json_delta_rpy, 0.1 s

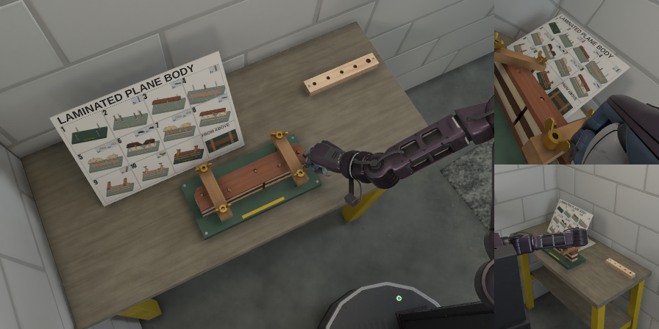R 293 -522 136, 26 -15 -95, 66 -69 29, 0, tips 18 37 67, 14 43 106, 5 36 63, -9 34 55, -19 33 51. Base. Camera 529 -175 1177, -8 -34 -94, -98 19 1

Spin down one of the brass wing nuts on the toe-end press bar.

{"arm": {"position": {"x": 4.1, "y": 9.2, "z": -0.8}}}
